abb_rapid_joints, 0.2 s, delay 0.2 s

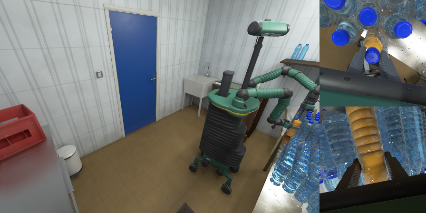R joints -25 74 13 105 -5 -73 -13, 545 177 120, 77 59 -24, -61 79 0, 52. L joints 36 54 59 91 -50 65 -132, 547 178 231, 0 -1 -100, 22 -98 1, 30. Torso joints 786. Base. Camera 195 -1516 891, -56 68 -47, 76 64 2
T_ROB_R: MoveAbsJ [-25.5,74.0,12.8,104.9,-5.3,-73.2,-12.7], vmax, fine, tool0;
T_ROB_R: g_MoveTo 51.5;
T_ROB_L: MoveAbsJ [35.6,53.7,59.2,90.6,-49.5,64.9,-131.8], vmax, fine, tool0;
T_ROB_L: g_MoveTo 30.1;
Set_torso [785.5];
Set_base [0.0,0.0,0.0];

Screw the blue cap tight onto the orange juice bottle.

T_ROB_R: MoveAbsJ [-23.8,59.4,14.7,116.9,-3.0,-70.8,-12.7], vmax, fine, tool0;
T_ROB_R: g_MoveTo 44.0;
T_ROB_L: MoveAbsJ [38.0,46.9,65.7,87.9,-44.1,73.8,-133.3], vmax, fine, tool0;
T_ROB_L: g_MoveTo 1.4;
Set_torso [786.7];
Set_base [0.1,0.0,0.0];
